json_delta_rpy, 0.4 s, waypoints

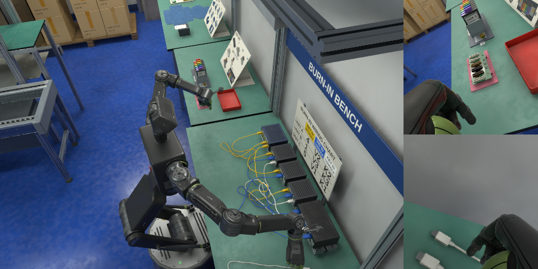R 411 -680 59, 9 -5 -99, -50 -86 0, 16, tips 15 25 124, 15 69 125, 7 43 74, -10 40 66, -22 39 59. L 427 404 171, 17 1 -99, 1 -100 0, 9, tips 15 -30 124, 15 -64 125, 6 -43 74, -10 -41 66, -21 -39 60. Base. Camera -103 -1103 1498, 21 68 -70, 93 -37 -8

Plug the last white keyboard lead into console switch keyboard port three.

{"right": {"position": {"x": 40.1, "y": -0.1, "z": -6.7}, "rotation": {"roll": -0.4, "pitch": 0.2, "yaw": 0.5}, "thumb": {"thumb_x": 0.1, "thumb_y": 0.1, "thumb_z": 0.0}, "index": {"index_x": -0.1, "index_y": -0.3, "index_z": 0.0}, "middle": {"middle_x": -0.2, "middle_y": 0.0, "middle_z": -0.1}, "ring": {"ring_x": -0.1, "ring_y": 0.7, "ring_z": -0.7}, "little": {"little_x": 0.2, "little_y": 0.0, "little_z": 0.1}}, "left": {"position": {"x": -0.2, "y": 0.0, "z": 0.0}, "grip": 0.10, "thumb": {"thumb_x": -0.2, "thumb_y": 0.2, "thumb_z": 0.1}, "index": {"index_x": -0.3, "index_y": 0.2, "index_z": 0.0}, "middle": {"middle_x": -0.1, "middle_y": 0.0, "middle_z": 0.2}, "little": {"little_x": 0.4, "little_y": 0.0, "little_z": 0.1}}, "base": {"forward": 0.1, "left": 0.0, "turn_left": 0.0}}
